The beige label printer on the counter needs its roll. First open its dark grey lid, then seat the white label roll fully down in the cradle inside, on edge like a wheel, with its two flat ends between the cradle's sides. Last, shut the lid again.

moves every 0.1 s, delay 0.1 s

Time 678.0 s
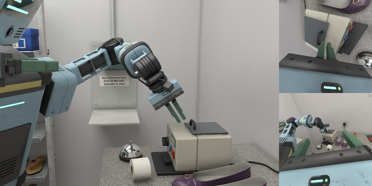C512 R450512398578506562563499422110e398569318 L540567474554584504416554494009e477511540

L510513501
L508512501
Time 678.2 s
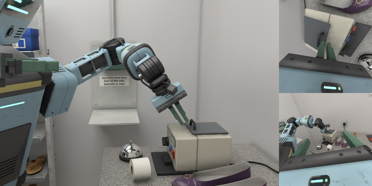C512 R450512398578506562563499422110e398569318 L543570474554584505416554494009e479512539

L505510500
L502507500
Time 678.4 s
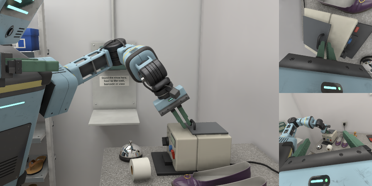C512 R450512398578506562563499422110e398569318 L545572474554584505416554494009e479512538

L502504500500500499500
L504503500500499498525
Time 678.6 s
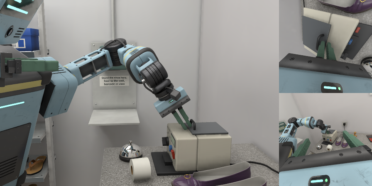C512 R450511398578506562563499422110e398569318 L545573474555584505417555494008e480512538

L505502500500500496500
L504501500500500495500
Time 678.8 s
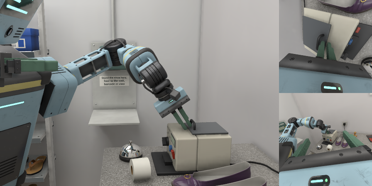C512 R450511398578506562563499422110e398569318 L545572474557582505418557493016e479512538

L503500500500500494500
L501503500501500494500
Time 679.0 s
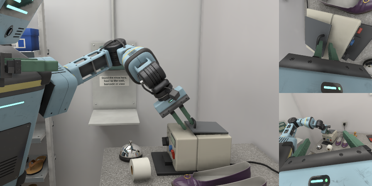C512 R450511398578506562563499422110e398569318 L546571474560580505421560493030e479512539

L501503500
L501504500500500499500
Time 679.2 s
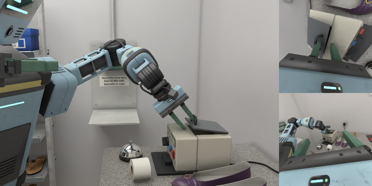C512 R450512398578506562563499422110e398569318 L546570474564577506424564494032e479512539

hold
hold
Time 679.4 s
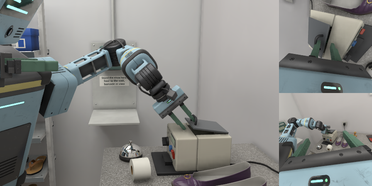C512 R450512398578506562563499422110e398569318 L546570474565576506424565494032e479512539

L504498500500500501500
L508491501499500502500
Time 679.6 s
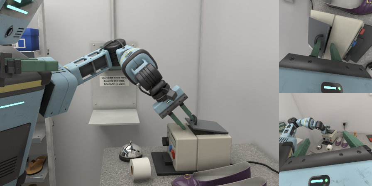C512 R450512398578506562563499422110e398569318 L546570474564577506424564494033e479512539

L515482501499500503500
L520476502500500504500
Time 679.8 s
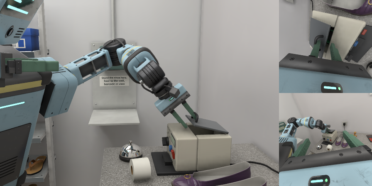C512 R450512398578506562563499422110e398569318 L548568475563577505423563494033e479512539

L524474502500500507500
L527476502499500510500e508489481
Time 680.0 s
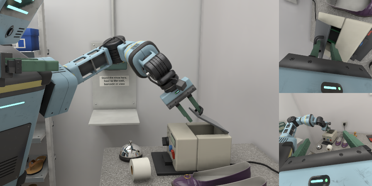C512 R450511398578506562563499422110e398569318 L554561475559581505420559494033e479508536

L530479502499500514500e512491475
L530483502499500516500
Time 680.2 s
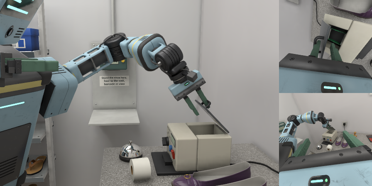C512 R450512398578506562563499422110e398569318 L559557476553585505416553493033e480507533

L529487502499500516500
L527490502499500514500
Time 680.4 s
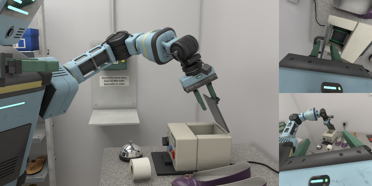C512 R450512398578506562562499422110e399569318 L565553476542591504409542493033e483505526

L521493502499500511500
L515496502499499507500
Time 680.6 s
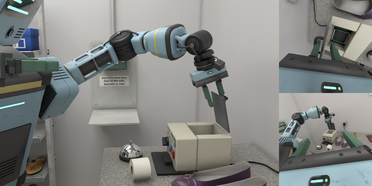C512 R450512398578506562562499422110e399569318 L571551476530595503405530493033e489505514

L508498502499499503500
L503499501
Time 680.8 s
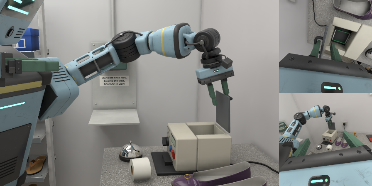C512 R450512398578506562562499422110e399569318 L573551476528596502404528492033e490506512

hold
hold
L499494500
